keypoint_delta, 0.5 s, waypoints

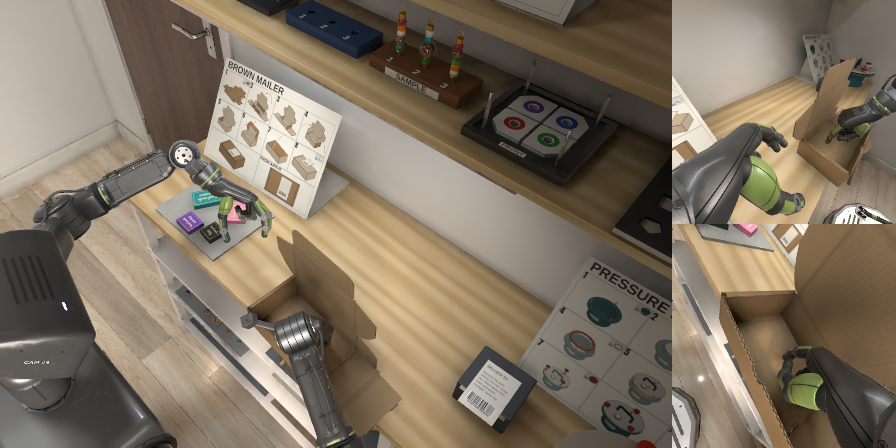R -68 1053 545, -6 98 -17, 28 18 94, 0, tips 32 78 94, 29 110 121, 5 40 64, -10 37 59, -22 37 55. L -208 927 778, 12 77 -62, -97 -4 -22, 70, tips 15 -5 124, 23 -89 125, 6 -90 125, -10 -40 66, -22 -39 60. Base. Camera 1876, 0 75 66, 100 0 0

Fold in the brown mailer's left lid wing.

R501512499498496489498498489t501501500i498486504m500500500r500500501l500500501 L508517536587469472543458501t500493500i500510500m500510500l500500500 B499500500
